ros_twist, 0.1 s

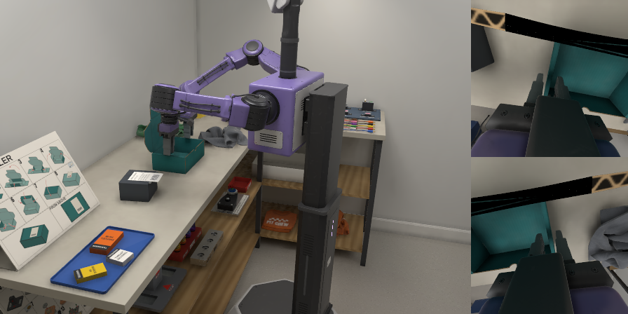R 559 -103 96, 6 -3 -100, 20 -98 4, 26. L 513 117 96, 4 5 -100, 22 -98 -4, 26. Base. Camera -544 1547 768, 43 -82 -37, -88 -47 1

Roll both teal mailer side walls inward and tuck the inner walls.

right_twist: {linear: {x: -0.005, y: 0.007, z: -0.014}, angular: {x: 0.00, y: 0.00, z: 0.00}}
right_gripper: {position: 0.000}
left_twist: {linear: {x: 0.000, y: -0.007, z: -0.020}, angular: {x: 0.00, y: 0.00, z: 0.00}}
left_gripper: {position: 0.000}
cmd_vel: {linear: {x: 0.000, y: 0.000}, angular: {z: 0.00}}
